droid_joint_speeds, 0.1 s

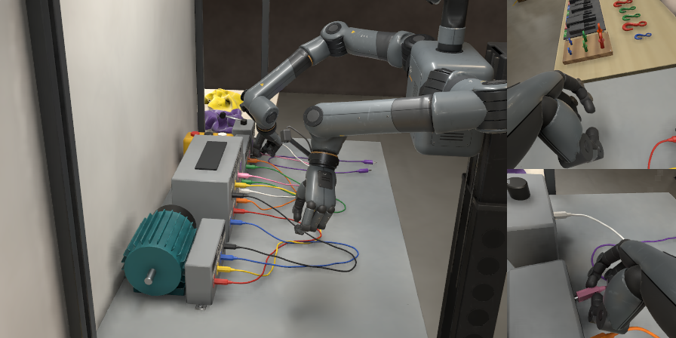R joints 81 56 -104 79 -102 80 1, 568 -306 39, 40 -6 -91, -61 -76 -22, 0, tips 10 37 107, 24 53 110, 6 45 63, -14 44 56. L joints 106 121 -116 123 -115 82 -41, 410 470 203, 37 -5 -93, 29 -94 17, 10, tips 17 -28 108, 26 -65 109, 6 -44 75, -13 -41 67. Torso joints 727. Base. Camera 387 1640 847, 9 -91 -40, -99 -11 1

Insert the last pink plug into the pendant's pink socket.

[-0.06, -0.16, 0.06, -0.32, 0.17, 0.13, 0.14, 1.00, 0.000, 0.000, 0.000, 0.000, 0.000, 0.000, 0.000, 0.000, 0.000, 0.000, 0.000, 0.000, 0.00, 0.00, 0.00, 0.00, 0.00, 0.00, 0.00, 0.89, 0.000, 0.000, 0.000, 0.000, 0.000, 0.000, 0.000, 0.000, 0.000, 0.000, 0.000, 0.000, 0.000, 0.000, 0.000, 0.00]
